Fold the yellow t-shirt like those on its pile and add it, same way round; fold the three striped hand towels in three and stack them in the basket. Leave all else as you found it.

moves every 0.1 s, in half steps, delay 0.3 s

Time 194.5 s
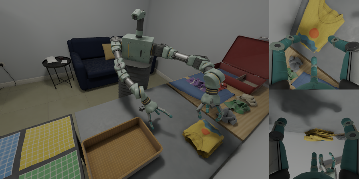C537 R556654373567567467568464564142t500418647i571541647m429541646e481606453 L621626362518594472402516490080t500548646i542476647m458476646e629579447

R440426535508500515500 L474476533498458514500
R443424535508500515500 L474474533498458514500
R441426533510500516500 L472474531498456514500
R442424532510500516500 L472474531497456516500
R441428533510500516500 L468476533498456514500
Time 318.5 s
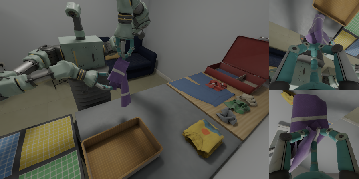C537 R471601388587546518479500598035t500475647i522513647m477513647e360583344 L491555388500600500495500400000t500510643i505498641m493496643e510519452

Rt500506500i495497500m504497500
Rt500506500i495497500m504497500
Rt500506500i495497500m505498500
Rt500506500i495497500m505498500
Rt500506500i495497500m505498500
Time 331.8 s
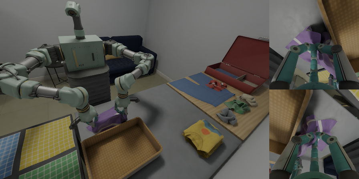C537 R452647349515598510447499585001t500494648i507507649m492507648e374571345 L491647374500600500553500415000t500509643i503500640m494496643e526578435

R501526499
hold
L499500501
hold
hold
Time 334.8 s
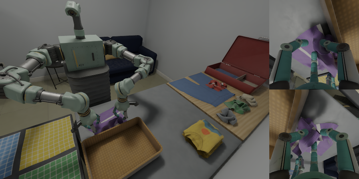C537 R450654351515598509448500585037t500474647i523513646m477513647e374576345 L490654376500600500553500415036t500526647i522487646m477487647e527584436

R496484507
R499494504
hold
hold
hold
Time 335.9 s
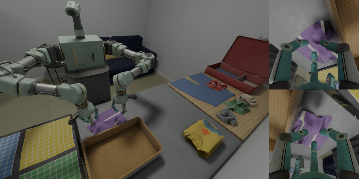C537 R448645355515598509447500585037t500474647i523513646m477513647e371570345 L488645380500600500553500415036t500526647i522487646m477487647e528578438

R483510519492484509500 L455510554500492500500
R483510519492484509500 L454510552500492500500
R484510518492482509500 L454512552500492500500
R483512519492482509500 L452512554500492500500
R483512519492482509500 L454512552500490500500
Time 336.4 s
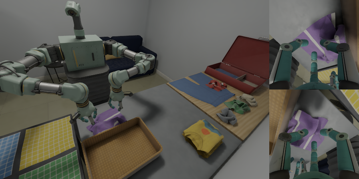C537 R445647358509599506439500579037t500474647i523513646m477513647e373569345 L480647389500600500557500418036t500526647i522487646m477487647e529581439

R483510519492484509500 L454510552500490500500
R484510518493484507500 L456510549
R488506513 L467506537501494501500
L480502522
R496500504499498501500 L491500510
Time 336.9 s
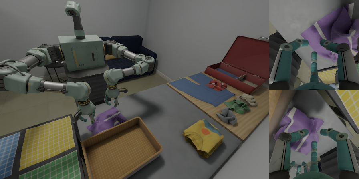C537 R442650361502600502430500572037t500474647i523513646m477513647e376567346 L472650398501600500562499422036t500526647i522487646m477487647e528584438

hold
hold
hold
R499502504500514500500t500503500i497498500m503499500 L497502503500488500500
R498508506500526500500t500507498i492496498m509495497 L496508504500474500500
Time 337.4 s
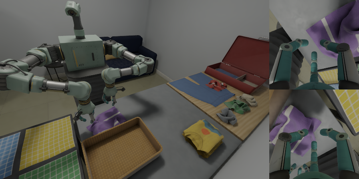C537 R440651362500600500427500568037t500474647i523513646m477513647e377567346 L468651403500600500564500423036t500526647i522487646m477487647e528586438

R495512506500538500500t500502500i498499500m502499500 L496512504499462499500
R493514507500544500500t500508497i491494496m511494495 L495514506499458499500
R493514507500546500500t500498501i502501501m497501501 L498514506499456499500
R493514507500548500500 L496516507500456500500
R493514507500546500500 L496516507500454500500
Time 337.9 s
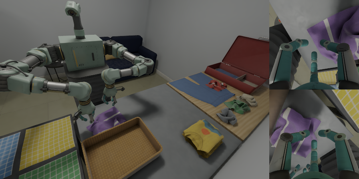C537 R440652363500600500436500577027t500478646i518511646m482511646e377568346 L467652403500600500573500432036t500526647i522487646m477487647e528588438

R493514507500546500500 L495516506500454500500
R493514507500546500500 L495514506500454500500
R493514507500546500500 L495514506500456500500
R493514507500546500500 L495514506500456500500
R493514507500546500500e500518500 L495514506500456500500
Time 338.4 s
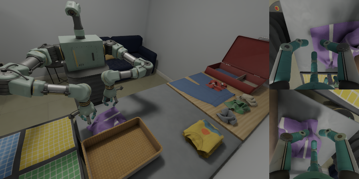C537 R439656364500600500462500593030t500477646i520511646m480511646e376572345 L467656404500600500590500456036t500526647i522487646m477487647e527593439

R495514506500546500500 L495514506500456500500
R495516506500546500500 L496516507500456500500
R496514507500546500500 L496514507500456500500
R495514509500546500500 L498514506499456499500
R493514507500546500500 L496514504499454499500
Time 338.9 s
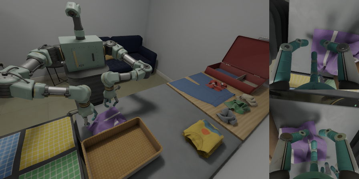C537 R438659365500600500492500600030t500477646i520511646m480511646e375576345 L466659405500600500599500484036t500526647i522487646m477487647e526599439

R493514507500544500500 L496514504499458499500
R495510506499534499500 L496510504500468500500
L497506503
hold
hold
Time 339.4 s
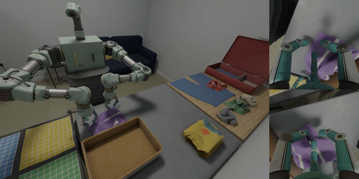C537 R437662366500600501522499598030t500477646i520511646m480511646e374580345 L465662406500600500599500513036t500526647i522487646m477487647e526605440

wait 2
R501508501 L500508503
R501520501 L501520501
R503530500500500503500 L503530500
R501532501 L503532500
R501522501 L501524501
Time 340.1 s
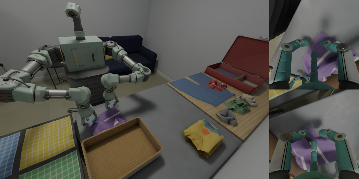C537 R437663366500600500528500596030t500477646i520511646m480511646e374582345 L465663406500600500598500519036t500526647i522487646m477487647e525607441

R501512501
hold
hold
hold
hold
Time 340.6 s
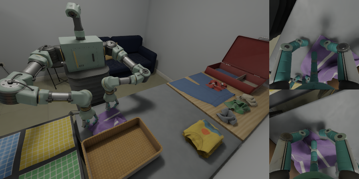C537 R438668366499600500528500596030t500477646i520511646m480511646e375585345 L466668406500600500598500518036t500526647i522487646m477487647e525610442

hold
R499500501 L500500500
R499502501 L499502501
R499506501 L500504503
R499506501 L500506503
R499506501 L500506503
R500506503 L499506501
R500506503 L499506501
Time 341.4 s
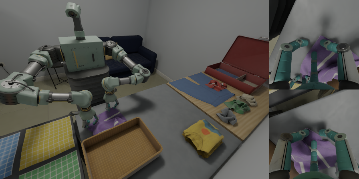C537 R438669366499600500528500596030t500477646i520511646m480511646e375586345 L466669406500600500598500518036t500526647i522487646m477487647e525610442

R499506501 L499506501
R499506501
hold
Rm499501501
hold
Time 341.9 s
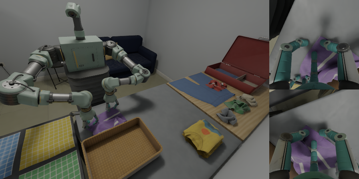C537 R438670366499600500528500596030t500477646i520511646m480511646e376586345 L466670406500600500598500519035t500526647i522487646m478487646e525611442

Rt500499501 Lm499499501
hold
Rt500503501i497498500m502499501 Lt500496500i497502501m503501501
Rt500504500i496498500m503498500 L499504501t500495500m504502500
R499504504t500505500m504498500 Lt500495500i496502500
Rt500505500i496498500m504498500 L497504503t500495500i495503500m504503500
Rt500504500i496498500m503498500 L497502503t500495500m503502500
R497502503t500504500i496498500m503498500 Li495503500m503502501
Rt500504500i496497500m503498500 Lt500496500i495503499m503502500
